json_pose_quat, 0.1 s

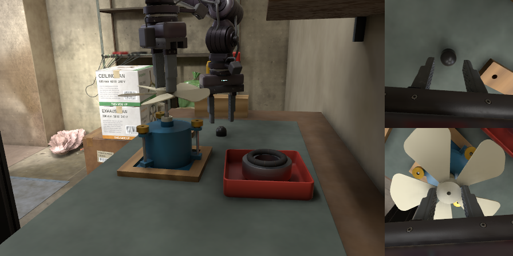R 460 5 1037, 0 0 -100, 71 -71 0, 38. L 549 213 914, 0 0 -100, -91 -42 0, 44. Base. Camera 656 -604 1131, -22 93 -29, 98 22 -3
{"right": {"position": [0.460, 0.005, 1.037], "rotation": [0.001, -0.924, -0.383, -0.002], "gripper": 0.038}, "left": {"position": [0.549, 0.213, 0.914], "rotation": [0.002, -0.843, 0.537, 0.001], "gripper": 0.044}, "base": [0.000, 0.000, 0.000]}

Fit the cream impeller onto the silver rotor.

{"right": {"position": [0.460, 0.004, 1.032], "gripper": 0.029}}
